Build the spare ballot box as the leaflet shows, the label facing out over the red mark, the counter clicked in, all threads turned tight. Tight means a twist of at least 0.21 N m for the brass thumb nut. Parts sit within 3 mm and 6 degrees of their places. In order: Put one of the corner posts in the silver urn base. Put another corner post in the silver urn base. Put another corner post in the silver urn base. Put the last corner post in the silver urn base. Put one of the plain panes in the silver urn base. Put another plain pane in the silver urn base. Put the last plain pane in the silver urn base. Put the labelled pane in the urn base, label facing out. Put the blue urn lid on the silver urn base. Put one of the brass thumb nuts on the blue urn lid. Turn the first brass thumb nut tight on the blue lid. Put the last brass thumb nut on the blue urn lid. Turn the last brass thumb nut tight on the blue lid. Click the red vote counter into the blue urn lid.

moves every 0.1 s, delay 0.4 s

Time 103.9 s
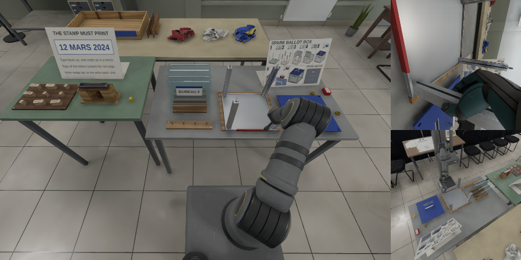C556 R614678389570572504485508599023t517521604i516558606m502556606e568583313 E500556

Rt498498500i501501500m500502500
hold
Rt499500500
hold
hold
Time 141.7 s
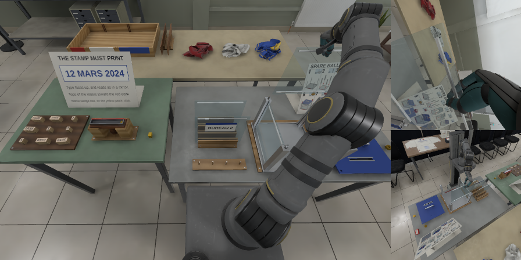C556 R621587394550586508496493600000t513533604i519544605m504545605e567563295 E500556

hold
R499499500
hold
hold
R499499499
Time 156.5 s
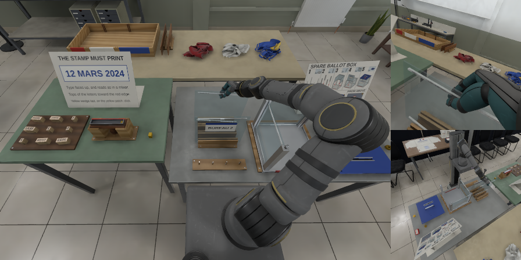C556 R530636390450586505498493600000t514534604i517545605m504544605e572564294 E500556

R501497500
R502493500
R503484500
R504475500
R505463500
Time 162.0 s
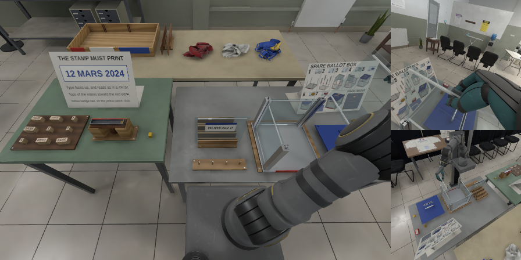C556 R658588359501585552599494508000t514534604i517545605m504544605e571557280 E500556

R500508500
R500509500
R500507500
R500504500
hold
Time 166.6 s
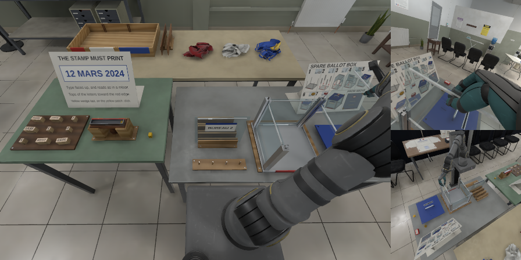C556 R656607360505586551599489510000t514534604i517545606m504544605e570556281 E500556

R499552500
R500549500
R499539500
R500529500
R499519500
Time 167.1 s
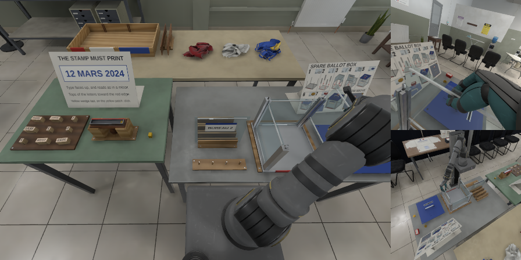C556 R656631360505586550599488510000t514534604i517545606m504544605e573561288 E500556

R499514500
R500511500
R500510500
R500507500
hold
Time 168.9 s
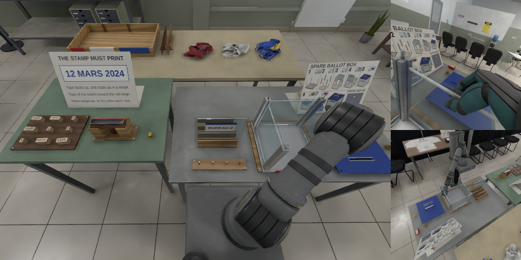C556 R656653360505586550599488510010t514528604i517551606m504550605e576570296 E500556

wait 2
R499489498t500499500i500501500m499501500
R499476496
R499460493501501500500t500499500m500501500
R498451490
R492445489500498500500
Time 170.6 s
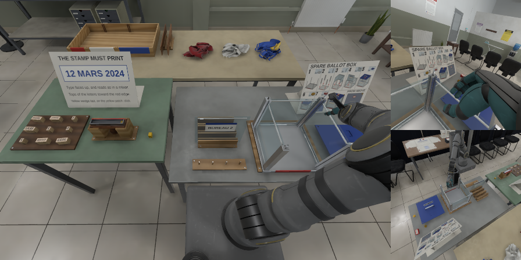C556 R632627356492587549593489536024t513521604i517558606m504558605e569553271 E500556

R440500507500477502500
R440500507500477502500
R439500507500477501500
R439499507500477501500
R439500507500477501500
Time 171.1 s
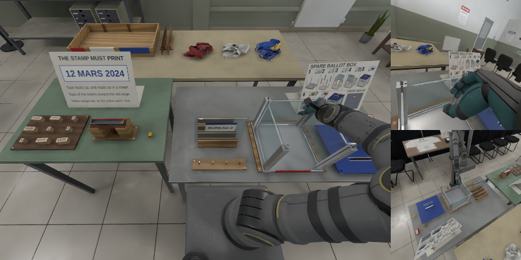C556 R605627358475587542575490565024t513521604i517558606m504558605e570553258 E500556

R439499507500477502500
R439500507500478502500
R439500507500478501500
R439500507499478501500
R439500507499477501500
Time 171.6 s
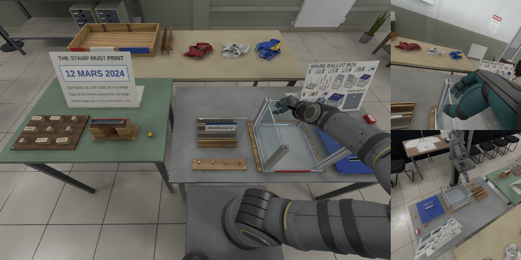C556 R578627360462587531549491586024t513521604i517558606m504558605e576557251 E500556

R440501507499478501500e518514524
R443510507500480501500e514512530
R448521506500483501500e509509535
R460537505500489501500e502505537
R472546503
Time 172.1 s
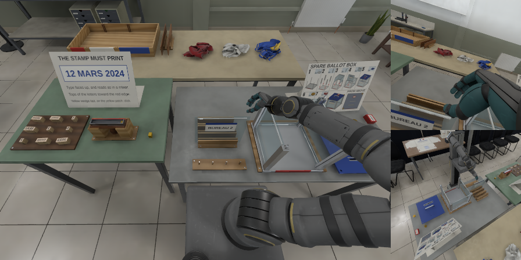C556 R551627362453587516518492598024t513521604i517558606m504558605e582562256 E500556

R484546502
R490539501
R494531501
R496525501
R498515501
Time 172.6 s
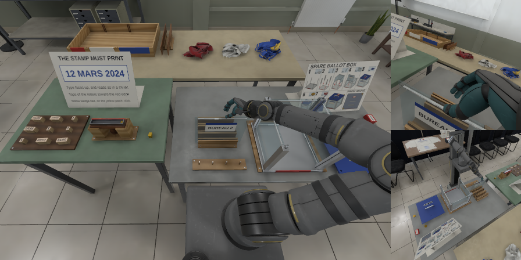C556 R532640364450586506499492600024t513521604i517558606m504558605e585565270 E500556

hold
hold
hold
Rt500505500i500493500m500495500
hold
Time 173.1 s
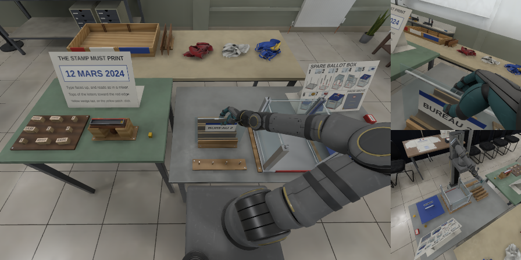C556 R530652364450586506499492600024t513521604i517558606m504558605e583566280 E500556

Ri500493499m500495500
Rt500504500i500493499m500494500
Rt500504500i500494500m500495500
Rt500504500i500495500m500494500
Rt500504500i500494500m500494500
Rt500504500m500494500
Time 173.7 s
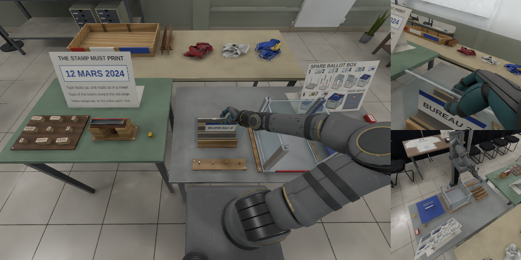C556 R530652364450586506499492600014t513526604i517551606m504553606e583566280 E500556

Rt500502500i500498499m500498499
Rt500507497i500494497m500498498
Rt501514494i499491495m500497497
Rt502520491i499489494m500495497
Rt502519492m500496498
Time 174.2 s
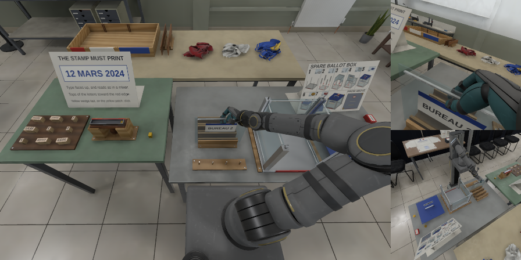C556 R530652364450586506499492600002t513530605i517544606m504544606e583566280 E500556

Rt502518493i499488495m500495498
hold
hold
hold
hold
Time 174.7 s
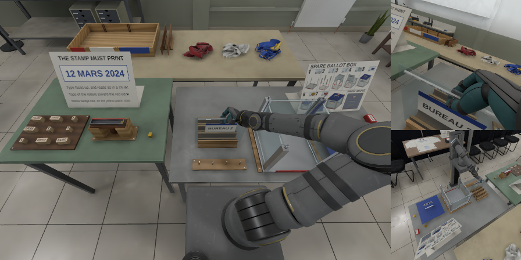C556 R530652364450586506499492600000t513532604i517543605m503543604e583566280 E500556

hold
R501501500
hold
hold
R501500501t503517493i502487494
Ri502490496
Rt503517493
R500500500i498489495
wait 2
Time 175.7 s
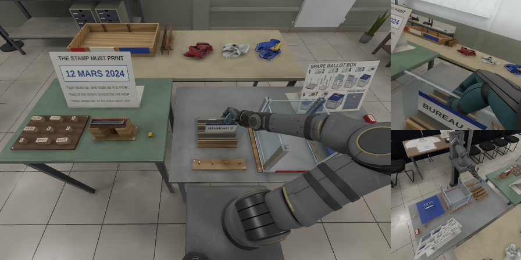C556 R530652364450586506499492600000t513532604i516543605m503543605e583566281 E500556

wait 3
R501489501
R501477501
R500463501
R500456501
R500459501
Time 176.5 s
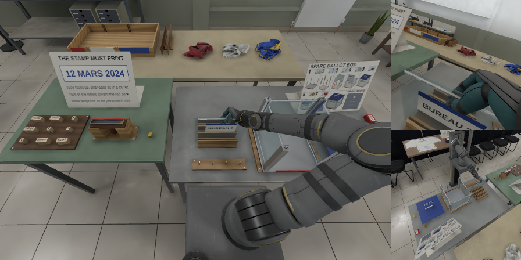C556 R530652364450586506499492600000t513532604i516543605m503543605e583566280 E500556

R501467501
R501481500
hold
R500497501
hold
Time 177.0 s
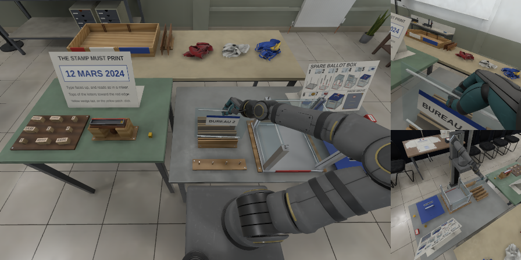C556 R530637364450587506499492600000t513532604i515543605m503543605e583563272 E500556

hold
R501497500
R501493500
R502485500
R503477500
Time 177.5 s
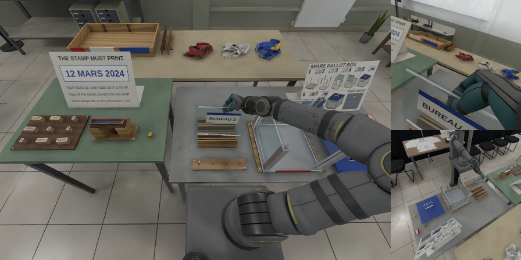C556 R530633364450586506499492600000t513532604i515543605m503543605e583562270 E500556

R505465500
R506456500e504502484
R507447501
R508442501
R510440500
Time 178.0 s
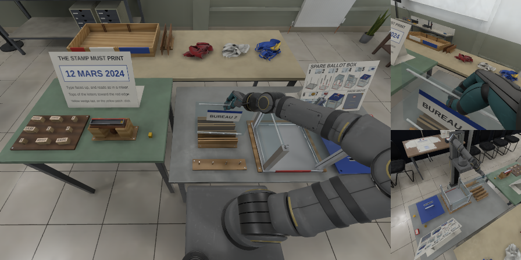C556 R531628364450586506499492600000t513532604i515543605m503543605e583562268 E500556

R512441498
R517446496
R523453493
R532463489500499500500
R540472485
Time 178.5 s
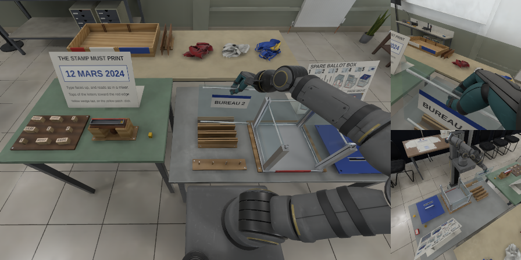C556 R534604364450587506499492600000t513532604i515543605m503543605e584562261 E500556

R547481482
R551488480499499500500
R554494478
R556497477499499500500
R557499477500499500500
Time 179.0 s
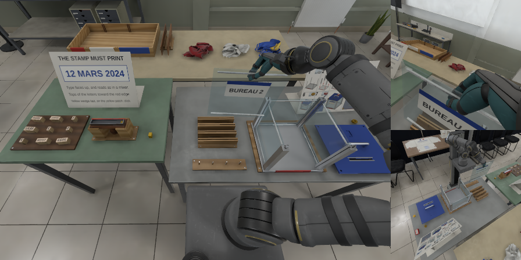C556 R547587360450587506499492600000t513532604i515543605m503543605e586565256 E500556

R558500477
R558500477
R558500477499499500500e509517495
R557500477499498500500e509516499
R556500477e509514503
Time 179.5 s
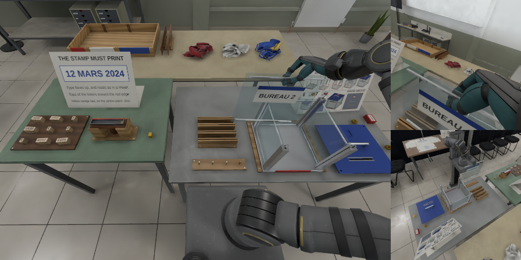C556 R570584350450586506497492600000t513532604i515543605m503543605e591572248 E500556

R555500478
R553501478499499499500
R550501480
R547502481
R541504484499499500500
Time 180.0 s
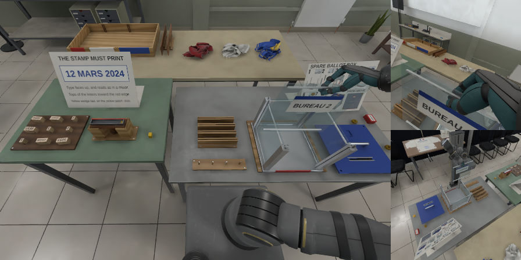C556 R596584340449586505496492600000t513532604i515543605m503543605e595580246 E500556

R534506487
R526507491
R518506494
R511505496
R506503498
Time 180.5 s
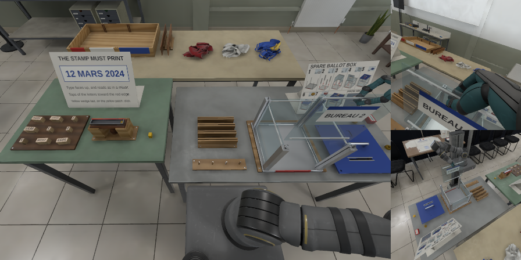C556 R617585331449586504494492600000t513532604i515543605m503543605e597583250 E500556

R502501500500500499500
hold
hold
hold
hold
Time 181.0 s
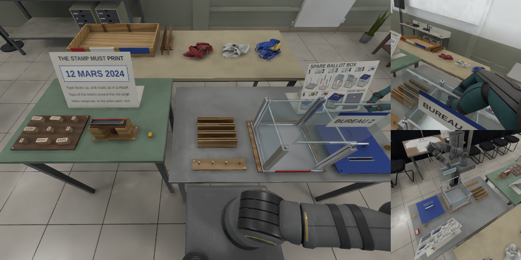C556 R624588328449586503494493600000t513532604i515543605m503543605e598584254 E500556

hold
R499499501
hold
hold
R499498501
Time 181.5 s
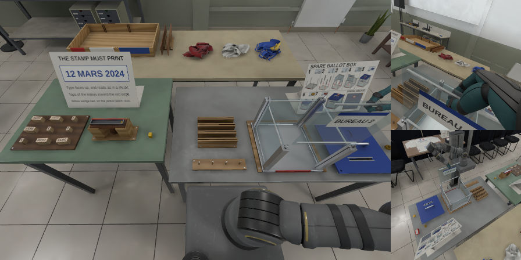C556 R624588328450587504494492600000t513532604i515543605m503543605e598584253 E500556

R499499501500500501500
hold
R500500502
R500500502500500501500
R500501502
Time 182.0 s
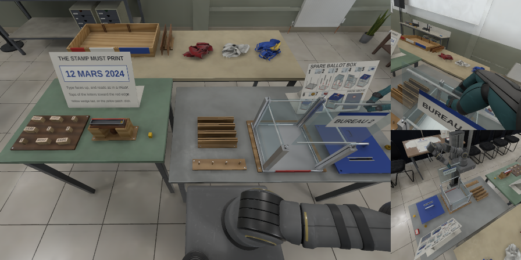C556 R623588328450587504494492600000t513532604i515543605m503543605e598584253 E500556

R500504502500500501500
R500507502
R500509501
R499509501
R500507500
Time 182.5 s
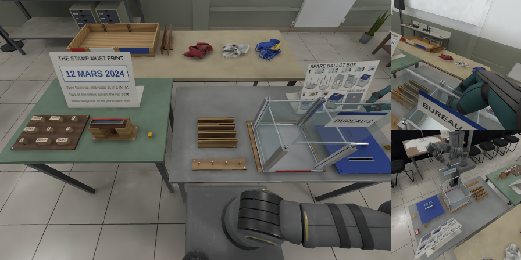C556 R623589329449586504494492600000t513532604i515543605m503543605e599584254 E500556

R499505501e502506498
hold
hold
hold
hold
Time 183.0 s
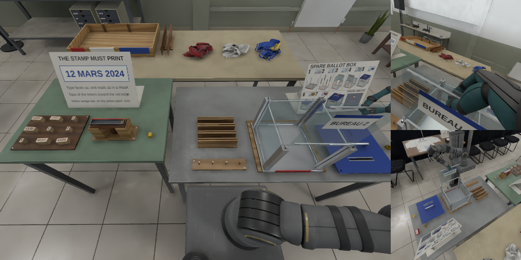C556 R624592329448586504494492600000t513532604i515543605m503543605e599586252 E500556

hold
hold
hold
hold
hold
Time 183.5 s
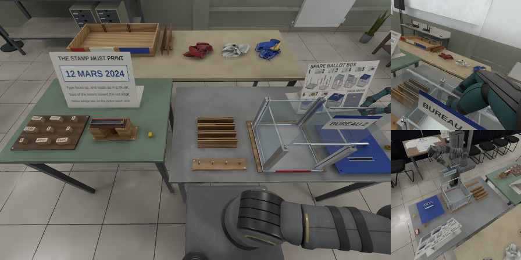C556 R623593329448586504494492600000t513532604i515543605m503543605e599587252 E500556

hold
R500500500
hold
R499501500
R499501500
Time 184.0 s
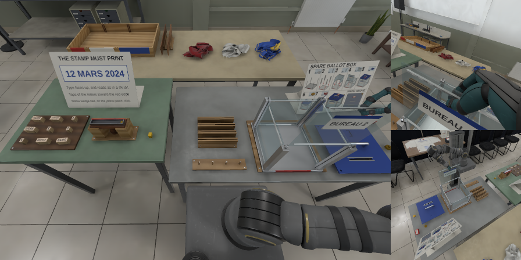C556 R623593329448586504494492600000t513532604i515543605m503543605e599587252 E500556

R498501499
R499501499500500501500
hold
R500501501
R500502501
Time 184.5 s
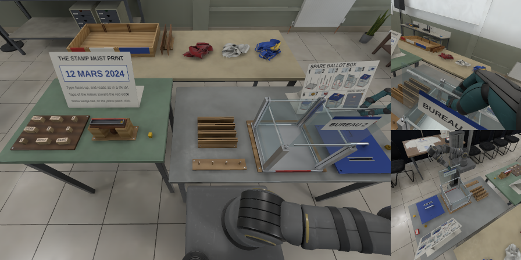C556 R623594329448586504494492600000t513532604i515543605m503543605e599587252 E500556

R502503501
R503502500
R503502501
R502502501
R500503501
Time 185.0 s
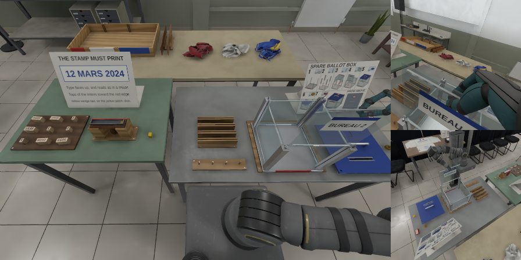C556 R623595328448585504494492600000t513532604i515543605m503543605e600588251 E500556

R499503501
R498503500
R498503500
hold
hold
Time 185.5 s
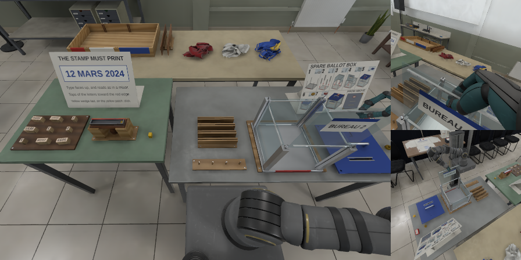C556 R624596328448585504494492600000t513532604i515543605m503543605e600589251 E500556

hold
R497505499501500499500
R494511496502500498500
R494523495503500497500
R495531495
R498542498
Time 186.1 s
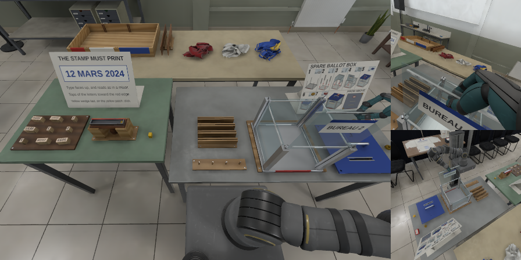C556 R624597328448585504494492600000t513532604i515543605m503543605e600589250 E500556

R499549500e502525487
R500553501
R499554501
R499554501
R499554501
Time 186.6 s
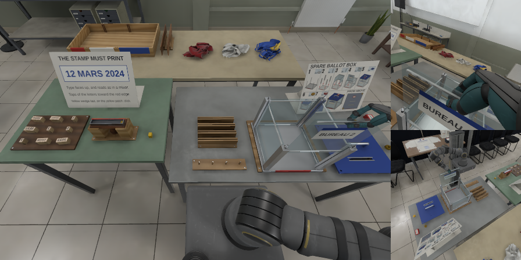C556 R622608327450586506494489599000t513532604i515543605m503543605e600594242 E500556

R500552501e500524496
R500548500e500523496
R500538500e500519499
R500528500e500514500
R500518501
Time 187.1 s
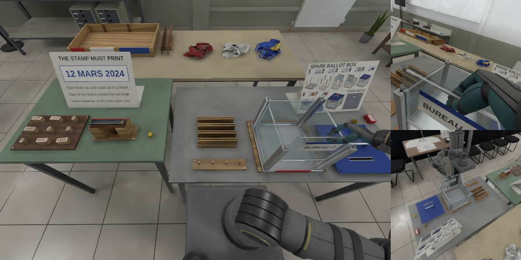C556 R622632327450586506494489599000t513532604i515543605m503543605e600605238 E500556

R499514501
R499511501
R499510501
R500506501
hold
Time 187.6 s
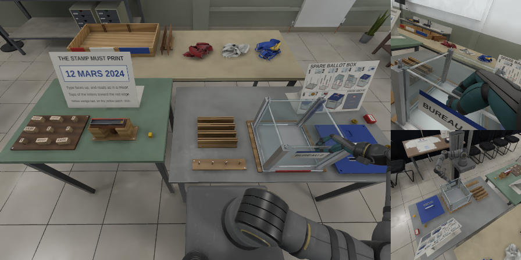C556 R622649327450586506494489599000t513532604i515543605m503543605e600614238 E500556

hold
R500501500t502513495i501491496m500497498
Rt501504499i500497499m500499500
Rt500499500i500501500m500501500
Rt500499500m500501500
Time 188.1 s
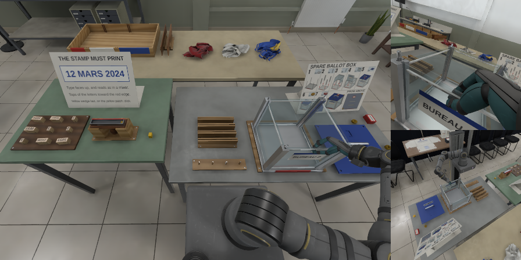C556 R622653327450586506494489599000t513532604i516543605m503543605e600615238 E500556

Rt500498500i499502500m500502500
Rt500498500i499502500m500503500
R499500501t500494500i499507500m500507500
Rt499492500i501511500m500511500
Rt499494500
Ri502506500
Ri502502500
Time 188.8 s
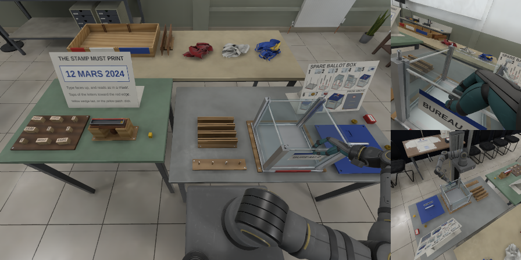C556 R622653327450586506494489599004t513529604i515546606m503545605e600615238 E500556

hold
hold
hold
R502488501t500495501i500506500m501506501
R504474501501500499500t500493501i500507500m501507501
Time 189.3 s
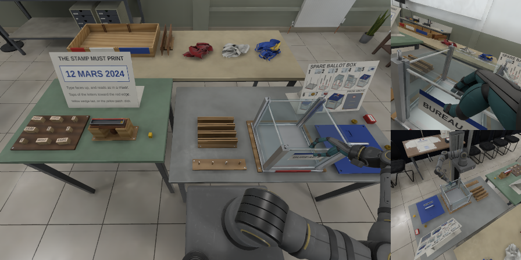C556 R622653327450586506494489599022t512522604i517557606m503556605e600615238 E500556

R508458500t500494500m500506500
R509449501
R504445507502501498500e501478505
R495448516504502495500e500481503
R479466529507503492500
R466486539510505489500
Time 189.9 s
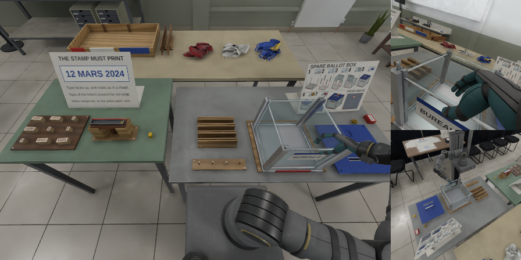C556 R624644327451587507494488599035t512516605i518563606m503563605e600612238 E500556

R456500545512505487500
R453504547513506487500
R452505548513506487500
R453506548513506487500e500486506
R453506548513506486500e500474514
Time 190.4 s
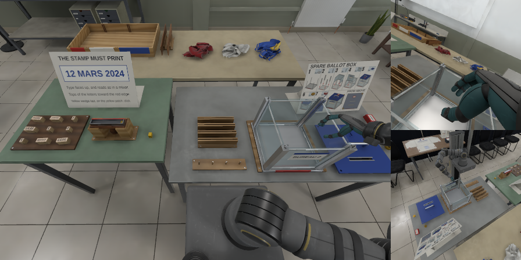C556 R618628337460590517497480598036t512515604i518564606m503563605e600604238 E500556

R454506547512506486500
R460505540511505488500
R466505532509503491500
R471505526507502494500
R474504523506502494500e451423555
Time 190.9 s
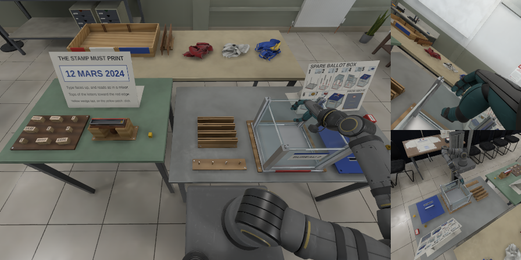C556 R598630358482591536499463593036t512515604i518564606m503563605e599598239 E500556

R479502521506502494500e449439554
R486500517505502494500e462464539
Re479483521
R498499504
hold
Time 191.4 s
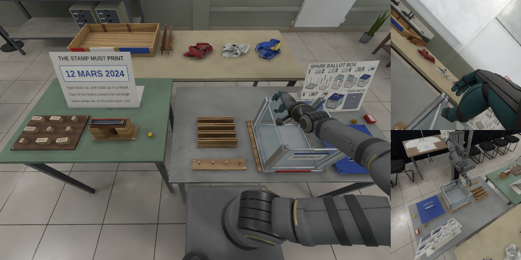C556 R584632371494588547498453588036t512515604i518564606m503563605e588568256 E500556

hold
hold
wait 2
R501500500
hold
hold
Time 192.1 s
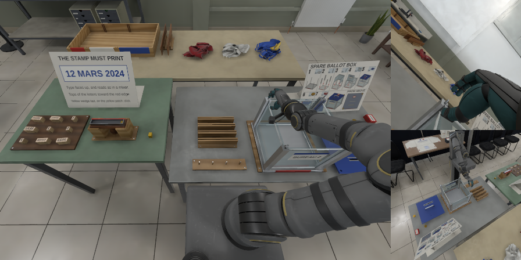C556 R582632375499586550497450586036t512515604i518564606m503563605e578558266 E500556

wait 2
B499496500
B498489500
B496480500
R502501500 B495472500
B493464501
B492456501
B490449501
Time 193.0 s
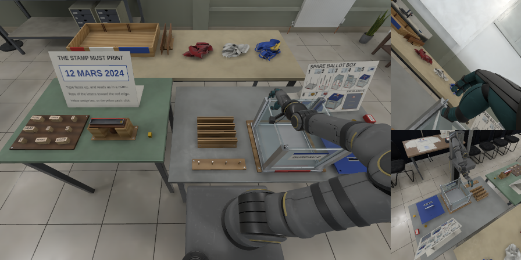C556 R582632375499586550497450586036t512515604i518564606m503563605e579558266 E500556

B489443500
B488438501
B487433501
B486429501
B485426501
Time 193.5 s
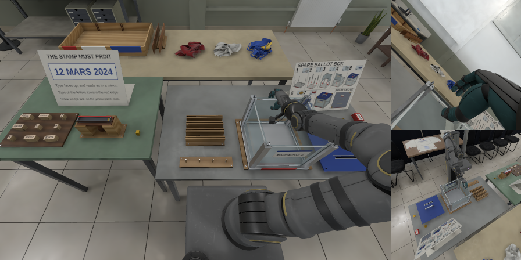C556 R582632375499586550497450586036t512515604i518564606m503563605e579558266 E500556

B485424501
B485423501
B486423501
B486424501
B486426501
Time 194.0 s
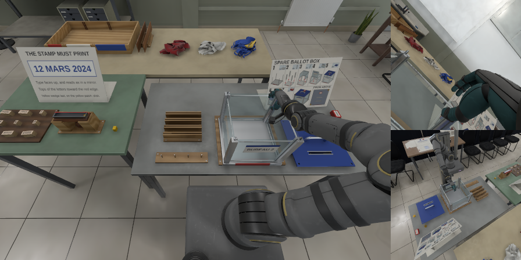C556 R582632375499586550497450586036t512515604i518564606m503563605e579558266 E500556

B486429501
B487434501
B488439501
B489444501
B490450501
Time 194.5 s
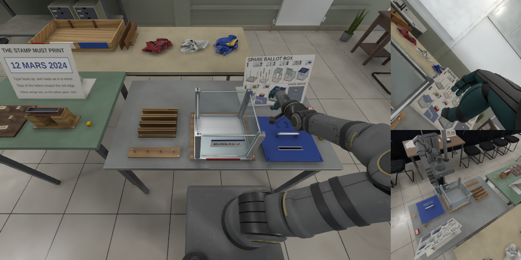C556 R582632375499586550497450586036t512515604i518564606m503563605e578559266 E500556

B492457501
B493465500
B495473500
B496482500
B498490500
